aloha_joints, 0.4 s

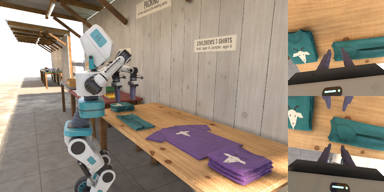R joints 132 -10 -104 101 -54 65 87, 274 115 163, 6 2 -100, 21 -98 0, 42. L joints 118 39 -111 106 -66 84 72, 419 167 162, -7 -2 -100, 21 -98 0, 42. Torso joints 294. Base. Camera -36 -1586 506, 30 94 -18, 95 -31 0
[2.063, 0.687, -1.932, 1.842, -1.149, 1.460, 1.264, 0.33, 2.298, -0.182, -1.814, 1.770, -0.946, 1.131, 1.516, 0.33, 0.294, 0.000, 0.000, 0.000]

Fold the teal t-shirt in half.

[2.038, 0.686, -1.943, 1.860, -1.176, 1.430, 1.275, 0.33, 2.282, -0.205, -1.840, 1.773, -0.967, 1.097, 1.535, 0.33, 0.294, 0.000, 0.000, 0.000]
